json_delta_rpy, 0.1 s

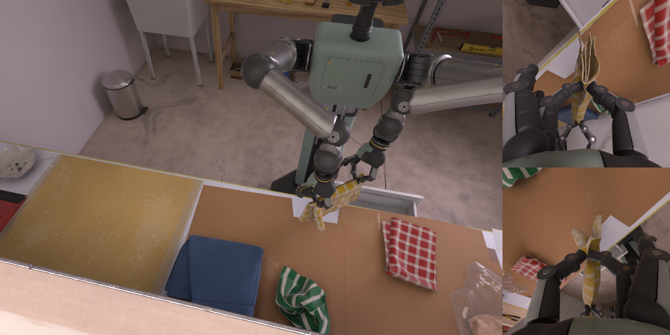R 554 -46 1063, 0 5 -100, -70 -71 -3, 0, tips 0 -8 143, 23 77 145, 0 9 142, -23 78 145. L 423 86 1066, 22 -16 -96, 67 74 3, 0, tips 0 9 144, 23 -77 145, 0 -9 146, -23 -77 145. Base. Camera 1144 -155 1979, -60 -12 -79, -21 98 1

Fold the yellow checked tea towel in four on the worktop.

{"right": {"position": {"x": -7.1, "y": -0.3, "z": 0.3}, "rotation": {"roll": 0.4, "pitch": 0.1, "yaw": -2.5}}, "left": {"position": {"x": -1.7, "y": 4.0, "z": 0.1}, "rotation": {"roll": 0.2, "pitch": 0.0, "yaw": -2.2}}}
